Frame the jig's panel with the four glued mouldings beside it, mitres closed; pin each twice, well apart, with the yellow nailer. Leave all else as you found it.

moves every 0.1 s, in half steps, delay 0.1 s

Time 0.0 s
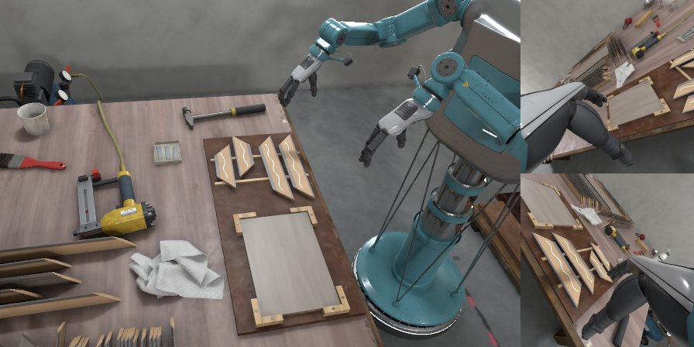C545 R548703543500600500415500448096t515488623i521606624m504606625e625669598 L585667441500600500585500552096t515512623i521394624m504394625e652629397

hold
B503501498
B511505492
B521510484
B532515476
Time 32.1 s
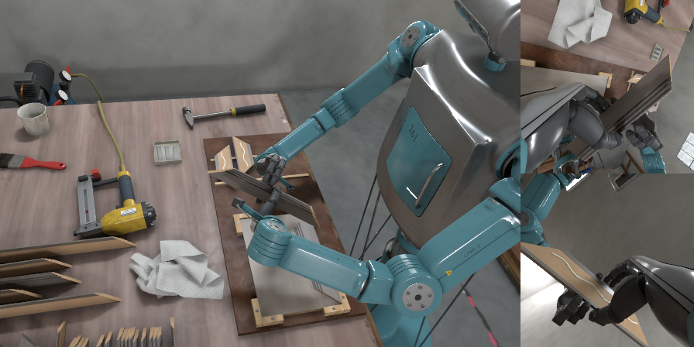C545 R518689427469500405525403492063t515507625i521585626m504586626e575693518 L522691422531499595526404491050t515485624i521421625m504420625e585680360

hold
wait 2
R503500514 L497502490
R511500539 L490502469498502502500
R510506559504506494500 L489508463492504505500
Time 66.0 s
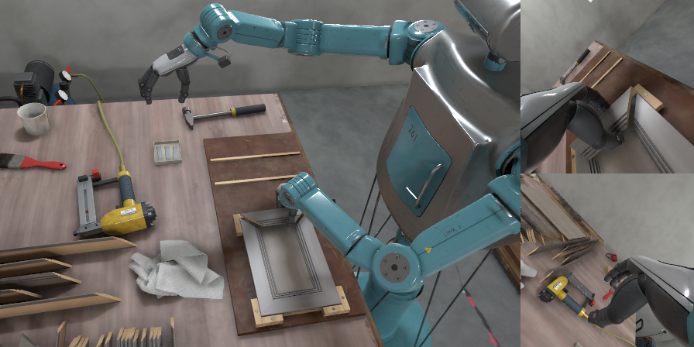C545 R454663476484598494407482467066t515507625i521587626m504587626e542642524 L536736448499600496519496402049t516486624i521421625m504421625e583682371

L498516500506500504500
L500512500506500502500t499486498
hold
L500502500
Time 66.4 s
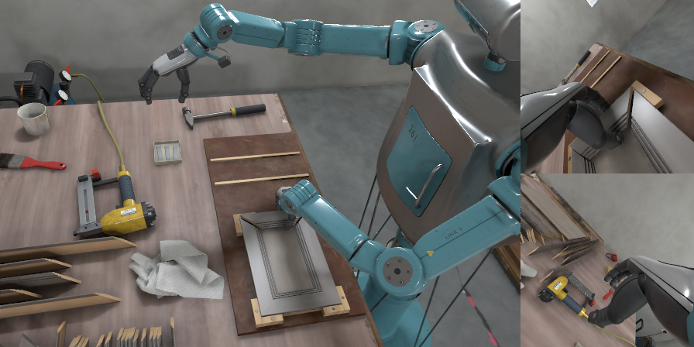C545 R454663476484598494407482467066t515507625i521587626m504587626e542642524 L536740449496600500519501402049t515485624i521421625m504421625e586684371

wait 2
Lt501490499i500506500m500504500
Lt500497500i500502500m500501500
Lt500501500i500499500m500499500
Lt500501500i500499500m500499500
Lt500502500i500498500m500498500
Lt500502500i500498500m500498500
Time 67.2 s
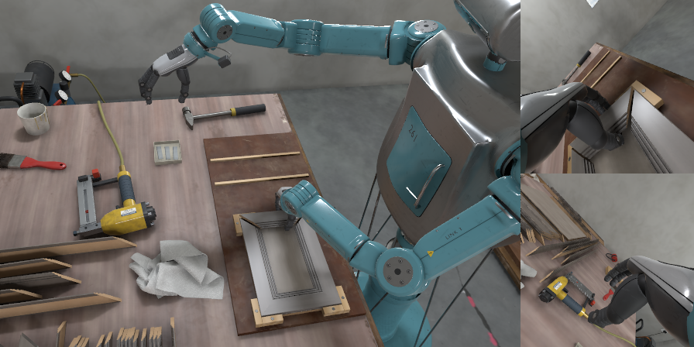C545 R454663476484598494407482467066t515507625i521587626m504587626e542642524 L536740449496600500519501402053t514487624i521420625m504419625e586684371

Lt500506500i500494500m500494500
Lt500507500i500493500m500494500
Lt501506500m500495500
hold
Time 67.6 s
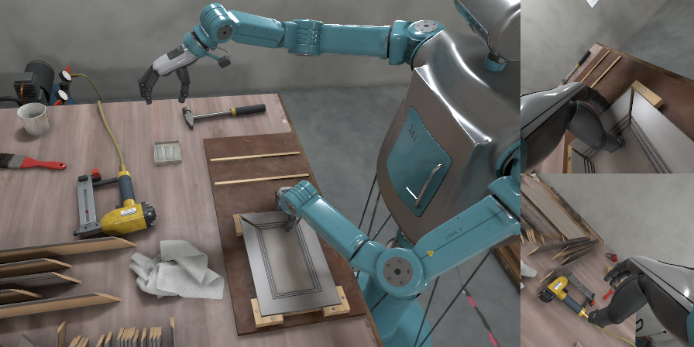C545 R454663476484598494407482467066t515507625i521587626m504587626e542642524 L536740449496600500519501402062t514492624i521414625m504414625e586684371

hold
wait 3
L496500498
L477498488500498496500
L459496477499496492500
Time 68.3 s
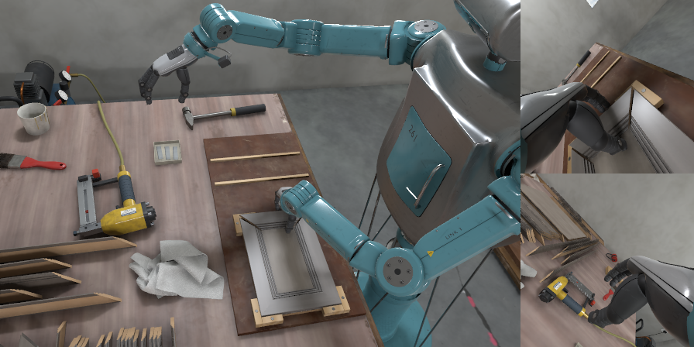C545 R454663476484598494407482467066t515507625i521587626m504587626e542642524 L536740449496600500519501402068t515495624i521412625m504412625e586684371

L470498476
L489500481
L503500488
hold
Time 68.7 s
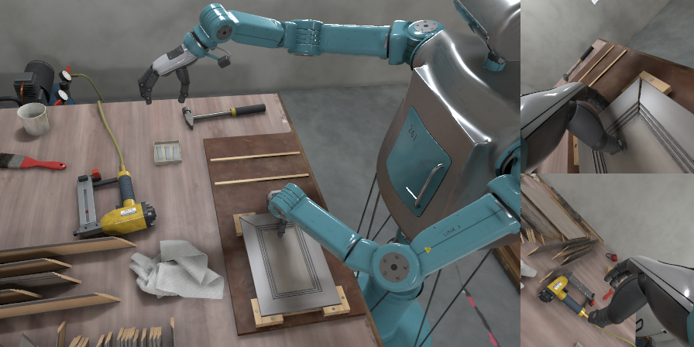C545 R454663476484598494407482467066t515507625i521587626m504587626e542642524 L530739444500600499520499402068t515495624i521412625m504412625e583682371

L500500504
L497502508
L497500508
Le494494500
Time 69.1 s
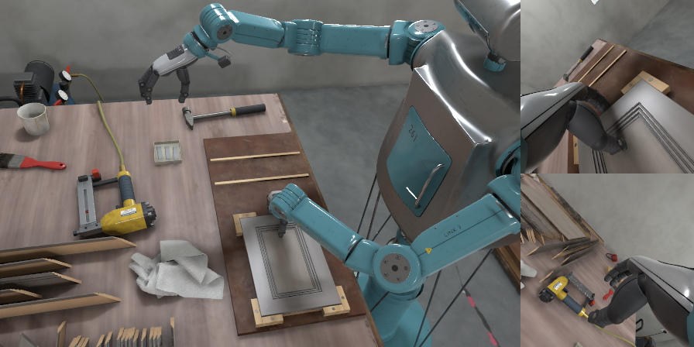C545 R454663476484598494407482467066t515507625i521587626m504587626e542642524 L530739445500600499520499402068t515495624i521412625m504412625e583682371

hold
hold
hold
L500494500
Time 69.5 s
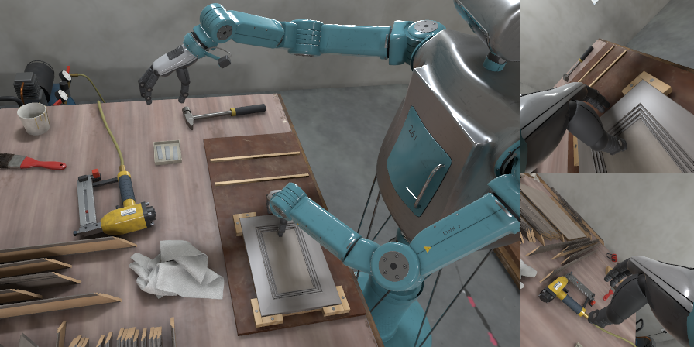C545 R454663476484598494407482467066t515507625i521587626m504587626e542642524 L530739445500600499520499402068t515495624i521412625m504412625e582681371

L500490500
L500482500
L498474498
L488458493502498498500
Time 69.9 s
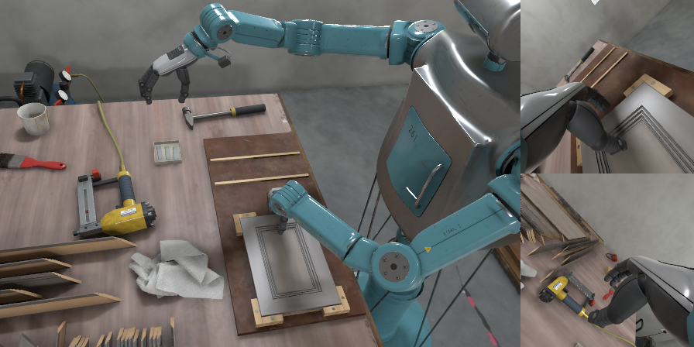C545 R454663476484598494407482467066t515507625i521587626m504587626e542642524 L530736445500600499520499402068t515495624i521412625m504412625e582681371

L477446486504492494500
L478438474509484489500
L485436463513474485500
L491440455515470483500
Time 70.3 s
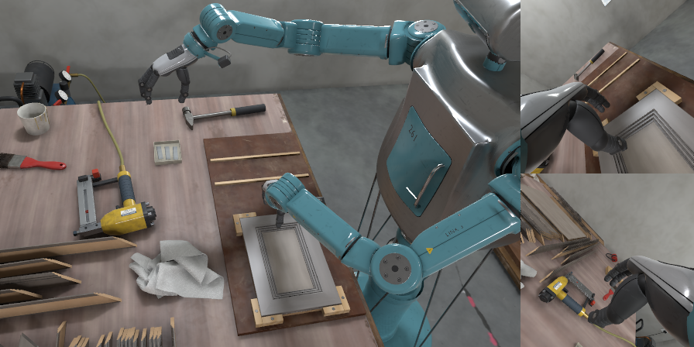C545 R454663476484598494407482467066t515507625i521587626m504587626e542642524 L527725442505600504528502404068t515495624i521412625m504412625e580677368

L493442455515468481500
L493444457515468479500
L493446457515468481500
L495448458515468481500
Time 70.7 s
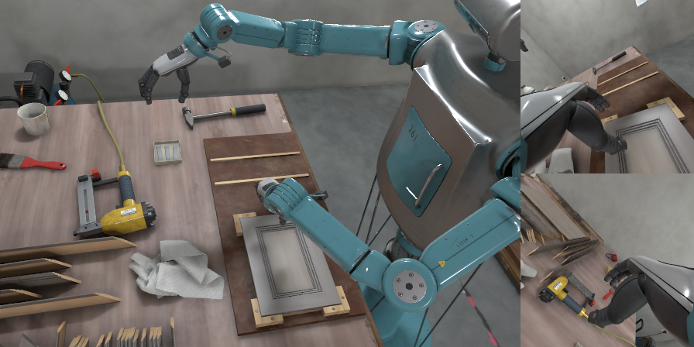C545 R454663476484598494407482467066t515507625i521587626m504587626e542643524 L525712433516597517551507414068t515495624i521412625m504412625e582676359

L495446456517470481500
L495446456517470481500
L495446456515468481500
L495448458515468481500
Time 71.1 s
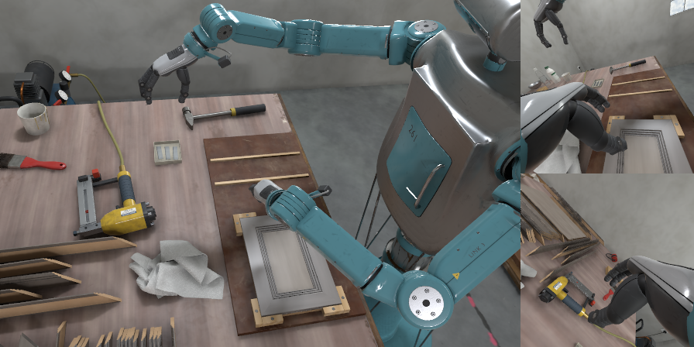C545 R454663476484598494407482467066t515507625i521587626m504587626e542643524 L524701424523591533570508429068t515495624i521412625m504412625e586674351

L495446458515470481500
L497446458515470481500
L497446456515468481500e519482463
L497448456517468481500
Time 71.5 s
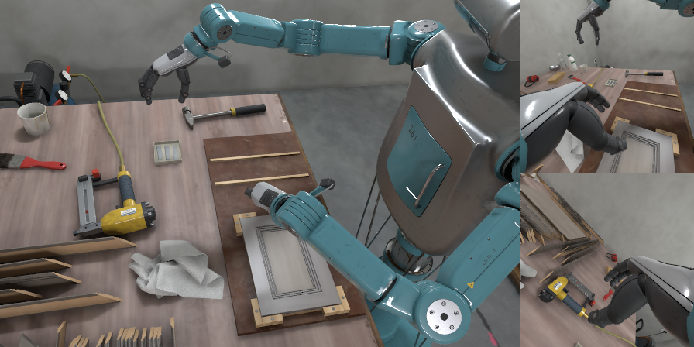C545 R454663476484598494407482467066t515507625i521587626m504587626e542643524 L523689416526583549585504448068t515495624i521412625m504412625e589672344

L495446456517470481500
L497446458515470481500
L497446458515468481500
L497448458515468481500
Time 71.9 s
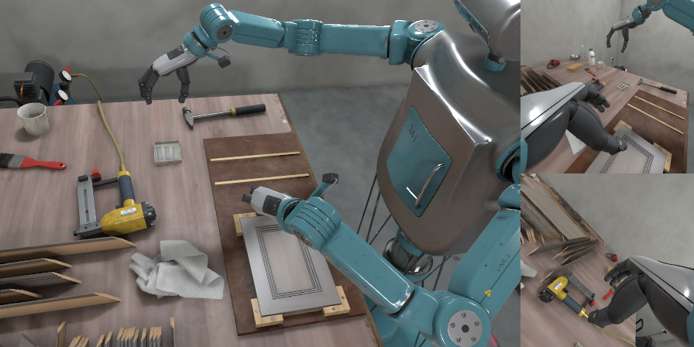C545 R454663476484598494407482467066t515507625i521587626m504587626e542642524 L522677407524573564595496468068t515495624i521412625m504412625e593669337

L497448456515468481500
L497446458517470483500
L499446458517470483500
L499446458515468481500
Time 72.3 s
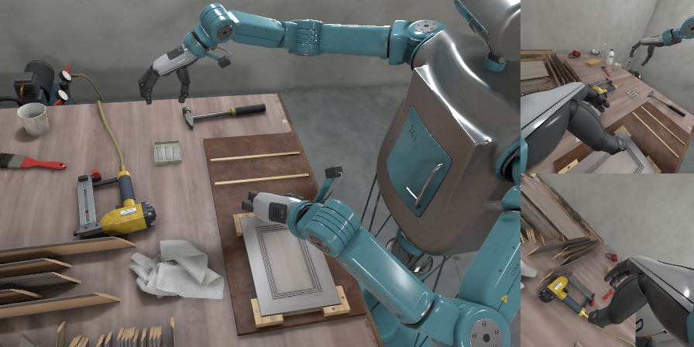C545 R454663476484598494407482467066t515507625i521587626m504587626e542642524 L521665398517562577598485490068t515495624i521412625m504412625e596665331

L499446458515468481500
L497446458515468481500
L499448460515470481500
L499454464515474485500
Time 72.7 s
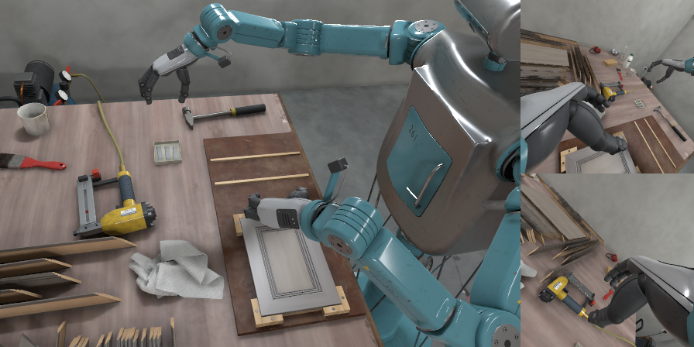C545 R454663476484598494407482467066t515507625i521587626m504587626e542642524 L520654390506551586595472511068t515495624i521412625m504412625e599661327

L500464472513478489500
L499472480509484491500
L499480486505490492500
L499490492502494496500
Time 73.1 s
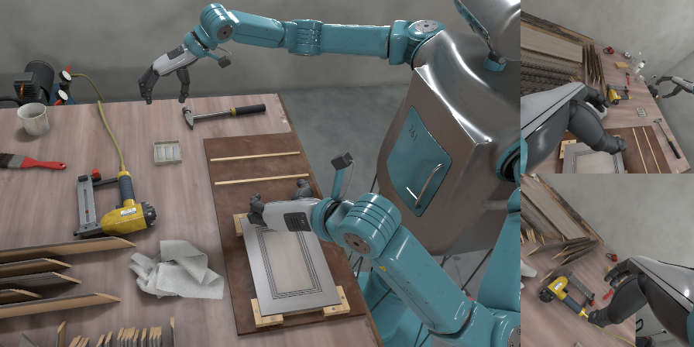C545 R454663476484598494407482467066t515507625i521587626m504587626e542642524 L520646384497544590590462521068t515495624i521412625m504412625e601657324

hold
hold
hold
B509500500
B521500500
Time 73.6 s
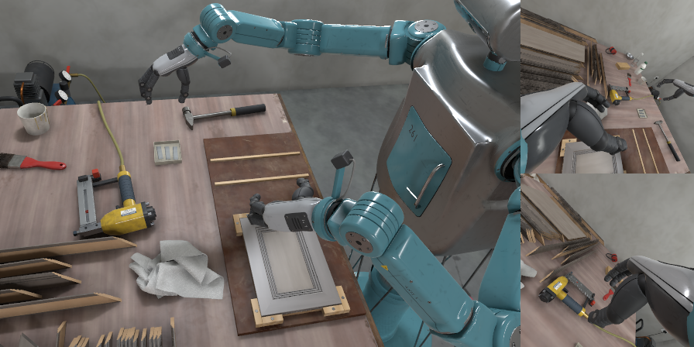C545 R454663476484598494407482467066t515507625i521587626m504587626e542642524 L520645384496544590589461523068t515495624i521412625m504412625e601656324

R494504500 B528500501
B523500501
B511500500
hold
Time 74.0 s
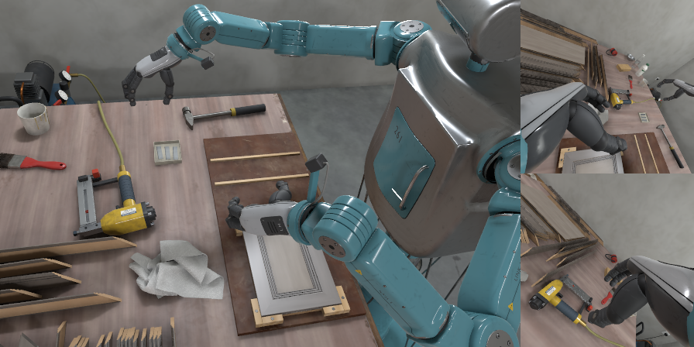C545 R443664474484599494407483467066t515507625i521587626m504587626e532643522 L509646381496544590589461523068t515495624i521412625m504412625e591656322

hold
hold
hold
hold
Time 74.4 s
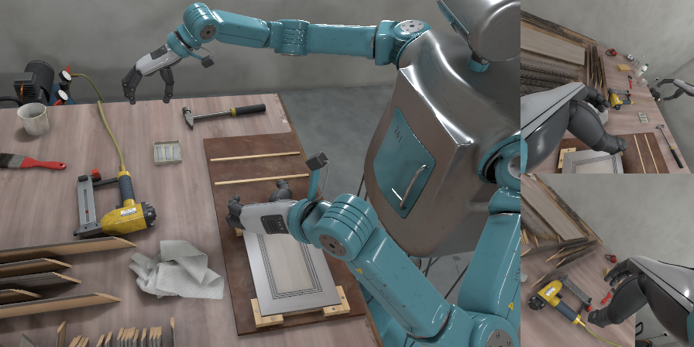C545 R444663474483598494407482467066t515507625i521587626m504587626e532642522 L510645382496544590589461523068t515495624i521412625m504412625e591656322

hold
R500500500 L500500500
R498510500e498514498 L498510500e498510500
R498522500e498532496 L498520500e496524500
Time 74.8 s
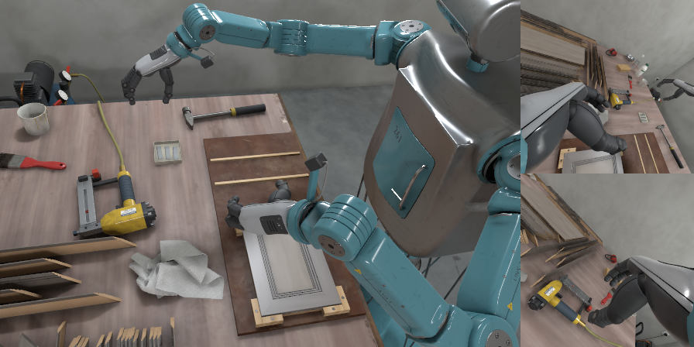C545 R444663474483598494407482467066t515507625i521587626m504587626e532642522 L510645382496544590589461523068t515495624i521412625m504412625e591656322

R500534500e496546494 L500532500e496536500
R500540498e494552496 L498540500e496542500
R500550498e494560498 L498550500e498548498
R498554500e494562498 L500552500e498552498
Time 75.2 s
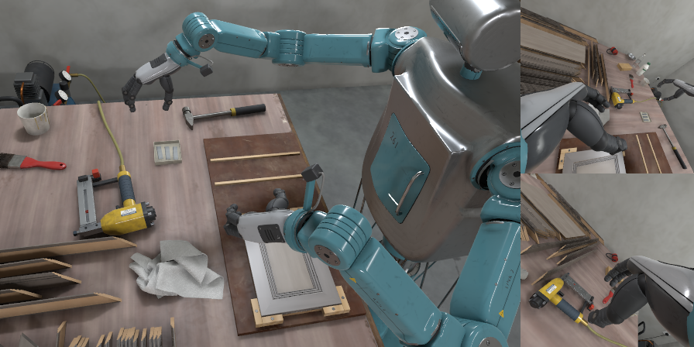C545 R444670474484598494407482467066t515507625i521587626m504587626e532651522 L510652382496544590589461523068t515495624i521412625m504412625e590663322

R498546500e494556498 L500546500e496548498
R500542500500500498500e494550500 L500542500500500498500e496544496
R500540500e492548501 L500538500e494542496
R500540500e492552501 L498540500e494544496
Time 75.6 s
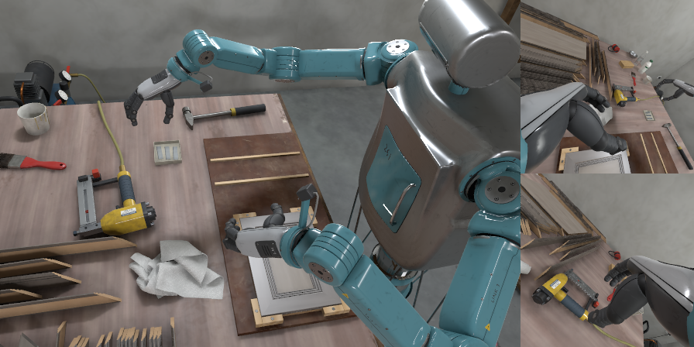C545 R444680474484599494407483467066t515507625i521587626m504587626e530663521 L510662382496544590589461523068t515495624i521412625m504412625e590673321

R500542500e494554502 L498544500e496546496
R500542500e494552502 L500542500e496544494
R498538500e492550503 L500538500e496542494
R500542500e492552503 L500540500e494544494
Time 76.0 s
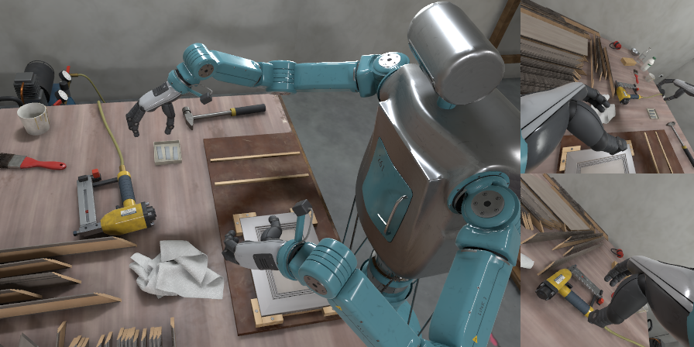C545 R444689474484599494407483467066t515507625i521587626m504587626e529674522 L509671382496544590589461523068t515495624i521412625m504412625e589682320

R500544502e492554503 L500544500e496546494
R500544500e492556501 L500544500e496546494
R500542500e492554501 L500542500e494546494
R500540500e490552501 L500540500e494544494
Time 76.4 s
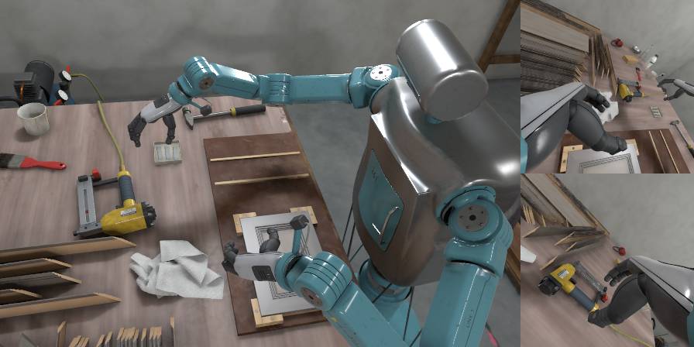C545 R444698474484599494407483467066t515507625i521587626m504587626e527686522 L509680382496544590589461523068t515495624i521412625m504412625e588692319

R500540502e492552503 L500540500e494544494
R500540502e492552501 L500540500e494544494
R500540500e492552501 L502540500e497542492
R500538498e490552501 L502538500e497540492
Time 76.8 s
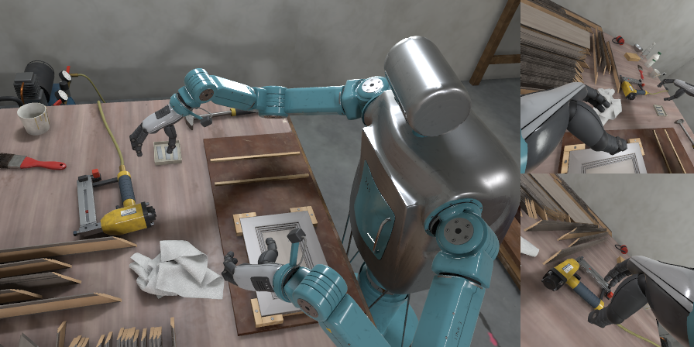C545 R444707474484599494407483467066t515507625i521587626m504587626e525697523 L509688382496544590589461523068t515495624i521412625m504412625e587701318

R502532500e488552501 L502532500e493540491
R502524500500500502500e486548499 L500524500500500502500e489536491
R500512500e490532497 L502514500e492522493
R500502500e496514496 Le498506496
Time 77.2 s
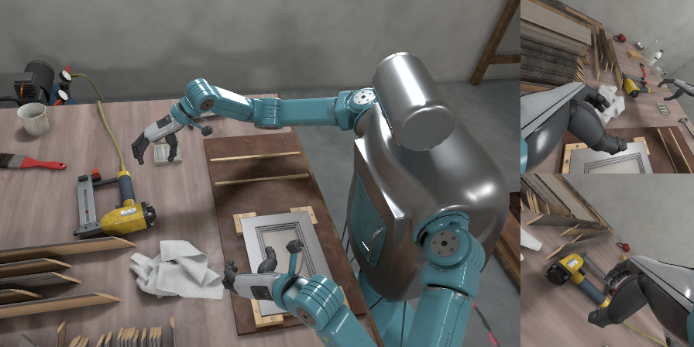C545 R444713474484599494407483467066t515507625i521587626m504587626e523708523 L510695382496544590589461523068t515495624i521412625m504412625e585709316

hold
R502502500
hold
hold
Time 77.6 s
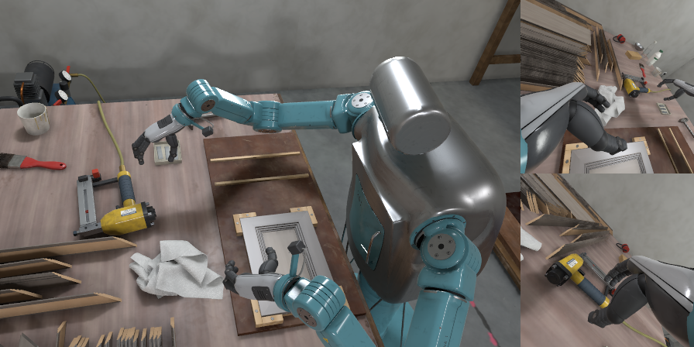C545 R444713474483598494407482467066t515507625i521587626m504587626e522709523 L510696382496544590589461523068t515495624i521412625m504412625e585710315

R483498487 L504500502501496492500
R466496474 L506500502501492484500
R448508464 L508502501502488476500
R441526462500498500500 L512502501502486470500
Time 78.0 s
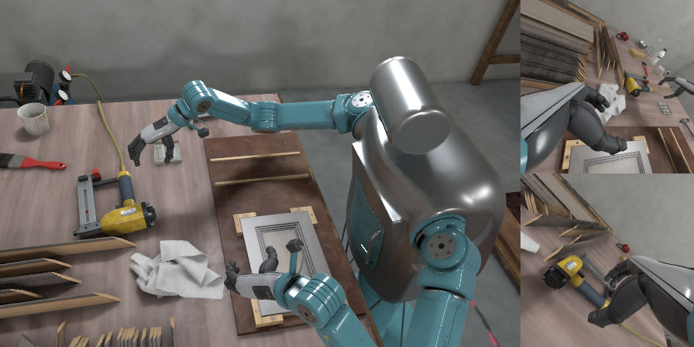C545 R441713471484598494407483467066t515507625i521587626m504587626e520708519 L511696382496544590586457525068t515495624i521412625m504412625e584709315

R444548468 L514502503502484466500
R454562477 L512502503502484466500
R463564483 L512500503500484468500
R471556488 L512500503500486468500
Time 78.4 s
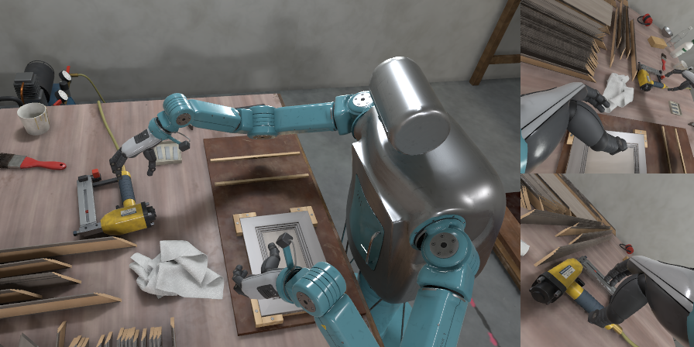C545 R429721465484599494407483466066t515507625i521587626m504587626e517705509 L513696382496544590571438534068t515495624i521412625m504412625e581705315

R480542493 L512500503502486468500
R486528495 L512500503502484468500
R492514497 L514502503502484468500
L514500503502486466500
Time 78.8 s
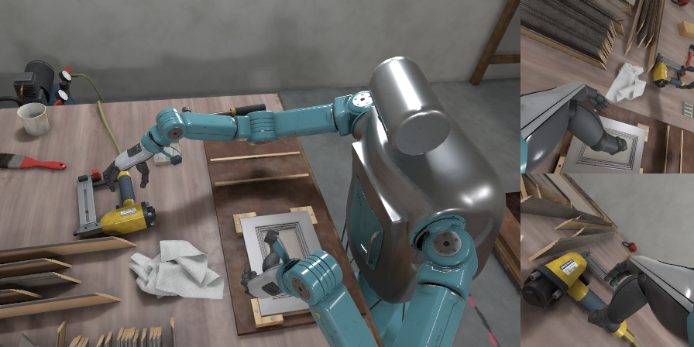C545 R425731463484599494408483466066t515507625i521587626m504587626e517706505 L516696383496544590550423540068t515495624i521412625m504412625e576702316

L512500503500486466500e484476503
R500502500 L512500503500486468500e490468497
L510502503502486472500e498468494
L508502501502488478500e500472494
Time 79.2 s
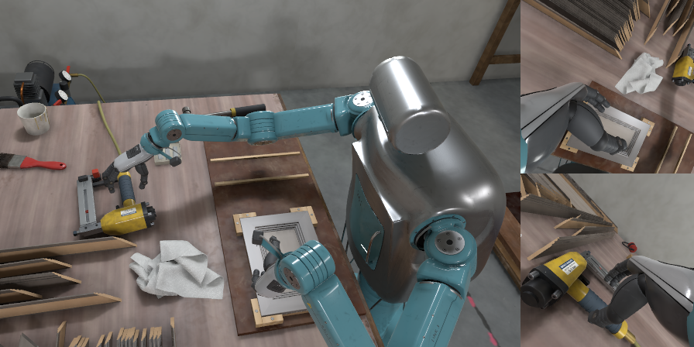C545 R424731463484598494408482466066t515507625i521587626m504587626e517706505 L519696383497544590526414544068t515495624i521412625m504412625e573697317

L506500500501492484500e500482496
L506500500501496488500
L502500500500498494500
hold
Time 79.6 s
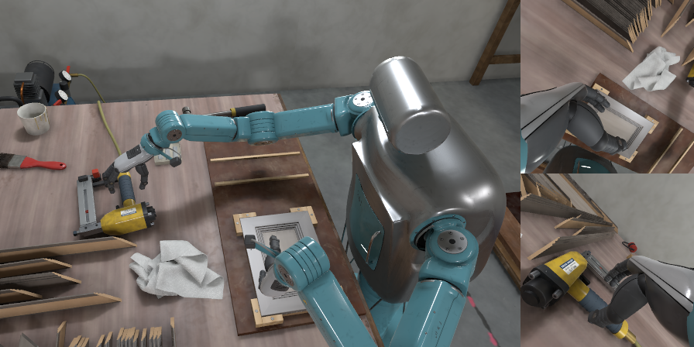C545 R424731463484598494408483466066t515507625i521587626m504587626e517706505 L520696384497544590511411544068t515495624i521412625m504412625e573693316

hold
R496520498500502500500
R492542495
R494556496
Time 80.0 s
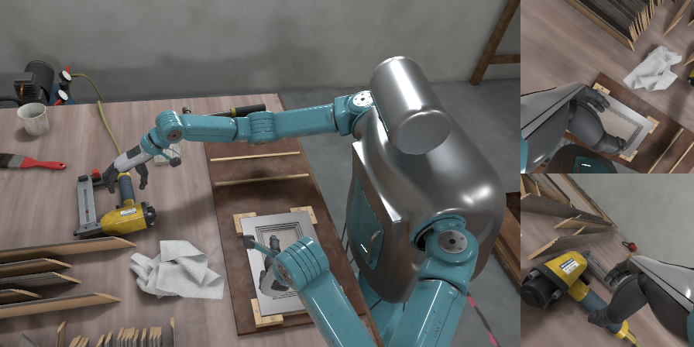C545 R424732463483598494407482467066t515507625i521587626m504587626e517707504 L520696384497544590511411544068t515495624i521412625m504412625e573693316

R498552500
R500542502
R500532500
R500516498
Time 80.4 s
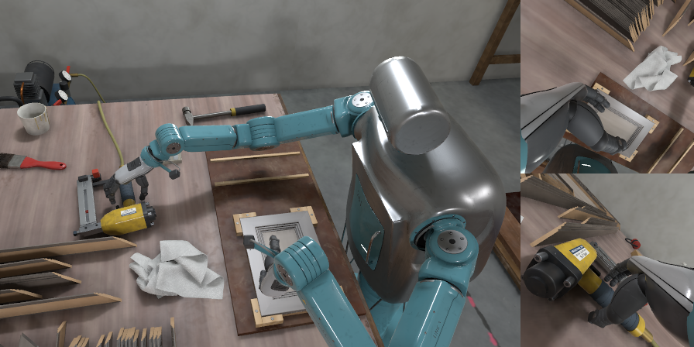C545 R423743463484598494407483467066t515507625i521587626m504587626e519710503 L520696384497544590511411544068t515495624i521412625m504412625e573693316

R500514500
R500514500t501500500
hold
hold
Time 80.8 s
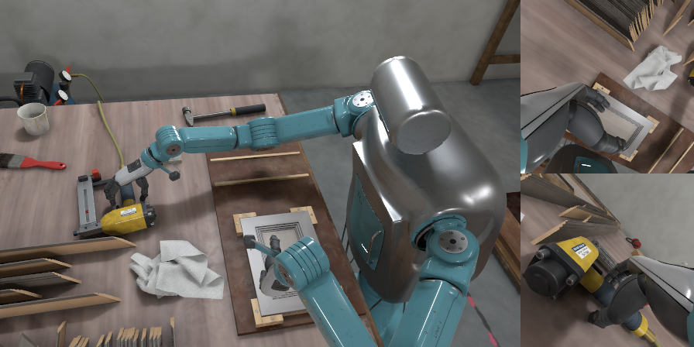C545 R423744463484599494407483467066t514507624i521587626m504587626e519710502 L520696384497544590511411544068t515495624i521412625m504412625e573693316

Rt501505500i500496500m500495500
hold
Rt501506500i500496500m500495500
Ri500496500m500495500
Ri500495500m500495500
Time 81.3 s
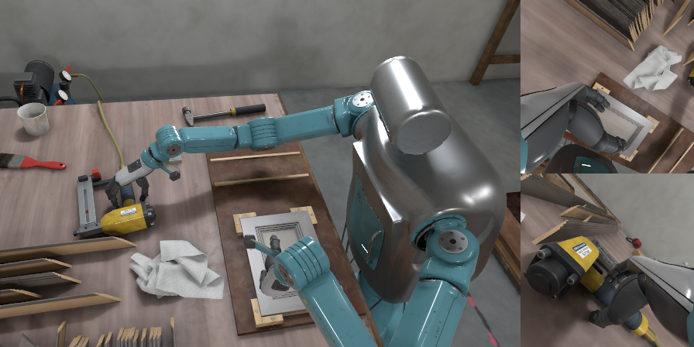C545 R424744463484599494407483467061t514508624i521583626m504582626e519710502 L520696384497544590511411544068t515495624i521412625m504412625e573693316

Rt501506501i500495500m500494500
Ri500495500m500494500
Ri500495500m500494500
Rt501505500i500495500m500494500
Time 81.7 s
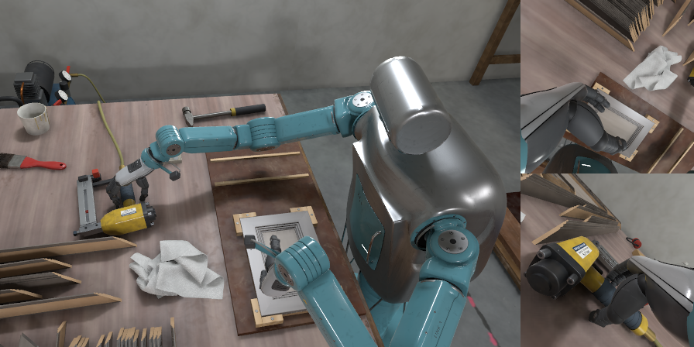C545 R424744463484599494407483467053t514508625i521577626m504575626e519710502 L520696384497544590511411544068t515495624i521412625m504412625e573693316

Ri500494500m500494500
Ri500494500m500494500
Ri500494500m500494500
Rt501507500i500494500m500499499
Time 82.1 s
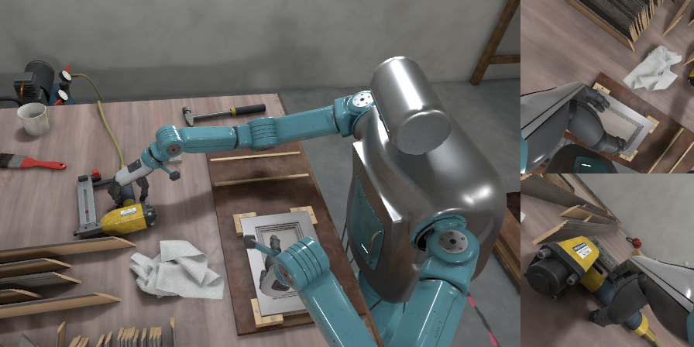C545 R424744463484599494407483467047t514508624i521570626m504569626e519710502 L520696384497544590511411544068t515495624i521412625m504412625e573693316

Ri500494500
Rt501507500i500499500
Rt501508500
Ri500500499
Rt501508500
Rt501508500
hold
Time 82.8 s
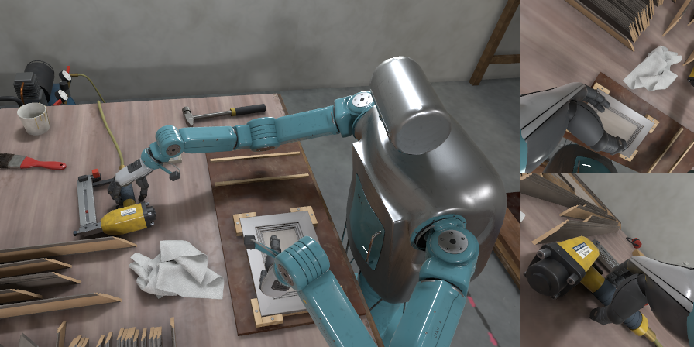C545 R424744463484599494407483467042t514512624i521569625m504569625e519710502 L520696384497544590511411544068t515495624i521412625m504412625e573693316

Rt501507500
Rt501507500
Rt501507500
hold
Rt500507500
hold
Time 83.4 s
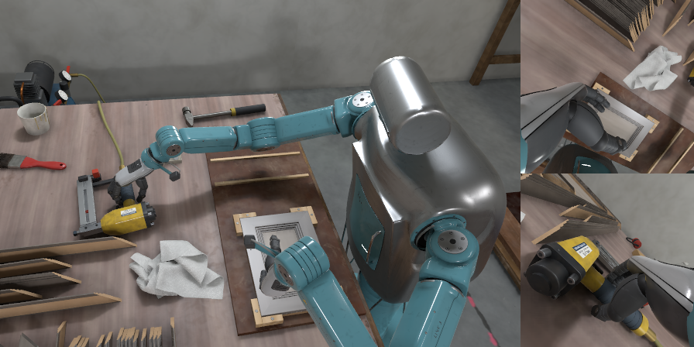C545 R423744463484599494407483467037t515517624i521569625m504569625e519710502 L520696384497544590511411544068t515495624i521412625m504412625e573693316

Rt500506500
Rt500506500
Rt500506500
Rt500506500
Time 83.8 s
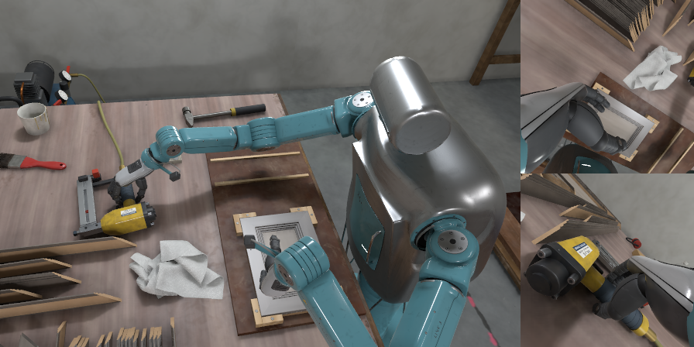C545 R423744463484599494407483467033t515522625i521569625m504569625e519710502 L520696384497544590511411544068t515495624i521412625m504412625e573693316

Rt500506500
Rt500506500
Rt500506500
Rt500504499
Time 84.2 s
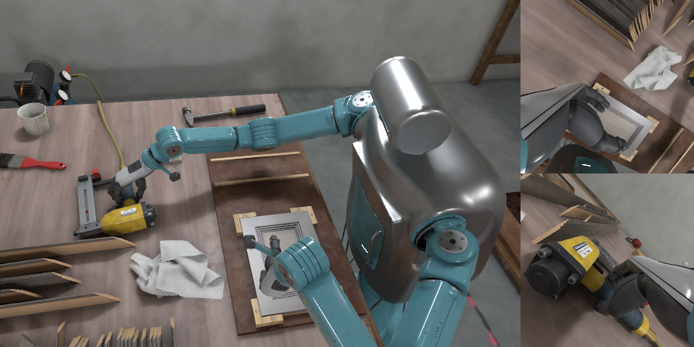C545 R423744463484598494407483467028t515526625i521568625m504569625e519711502 L520696384497544590511411544068t515495624i521412625m504412625e573693316

Rt501513496i500492498m501496499
Rt503525491i499484495m501492497
Rt504534486i499478492m501488496
hold
Rt503527489i499480493
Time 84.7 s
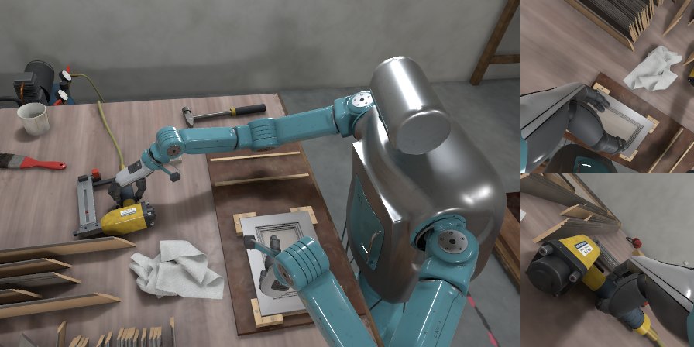C545 R424745463484599494407483467017t516534623i521565624m505566624e519711502 L520696384497544590511411544068t515495624i521412625m504412625e573693316

Rt501517493i499482494m500497499
hold
Rt502518492i500481493m500498500
Rm500497500
hold
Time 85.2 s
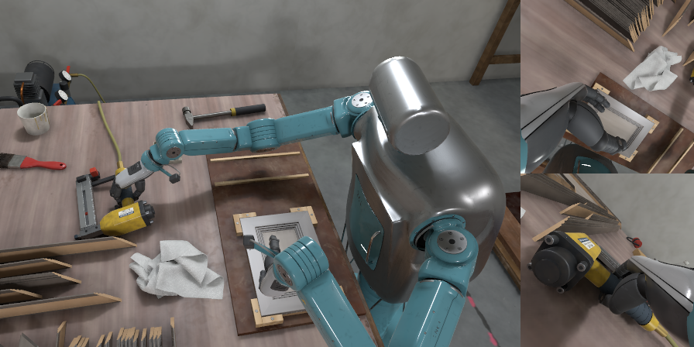C545 R423746463484599494407483467002t516542621i520561623m505557621e519711502 L520696384497544590511411544068t515495624i521412625m504412625e573693316

hold
R502494500
R502492500
hold
Rt501519492m500498498
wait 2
R502476500494498504500
R504460500485496509500
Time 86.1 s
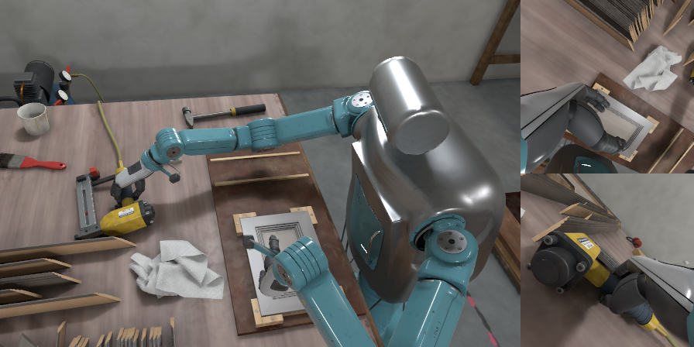C545 R423746463484599494407483467002t515541621i520560623m505556621e519711502 L520696384497544590511411544068t515495624i521412625m504412625e573693316

R506442502477496512500
R508434503473494514500
R510424501469492512500t505518492i500483494m500501501
R512426501469490508500t505519492i500483494m500499501
